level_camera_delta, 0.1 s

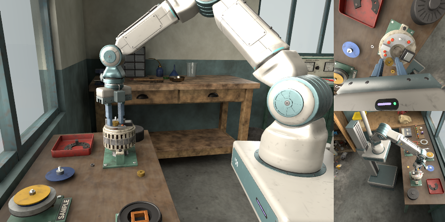R -176 259 782, -1 100 0, 75 0 66, 33. Base. Camera 412, 1 27 96, 100 -2 0

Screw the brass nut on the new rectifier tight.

R500500500500501500467 B500500500
